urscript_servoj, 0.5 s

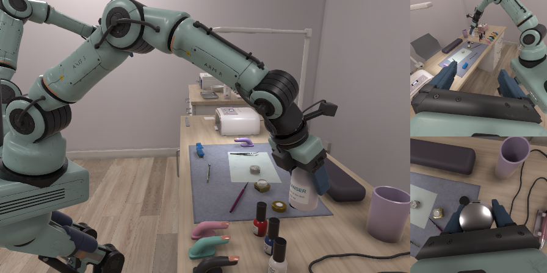R joints 58 26 -13 72 43 45 108, 246 -717 111, 48 -19 -85, -38 -92 0, 59. L joints 1 9 1 94 45 88 50, 316 70 344, -17 -91 -38, -91 30 -29, 94. Torso joints 270. Camera -281 -877 380, 72 61 -32, 65 -76 -1
servoj([1.0108, 0.4601, -0.2325, 1.2515, 0.7444, 0.7919, 1.8888]) # right
rq_move(95) # right
servoj([0.0179, 0.1517, 0.0130, 1.6419, 0.7934, 1.5317, 0.8716]) # left
rq_move(0) # left
set_torso([0.270])

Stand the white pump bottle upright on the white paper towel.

servoj([0.8218, 0.3462, -0.1483, 1.4704, 0.6003, 0.6255, 1.9610]) # right
rq_move(122) # right
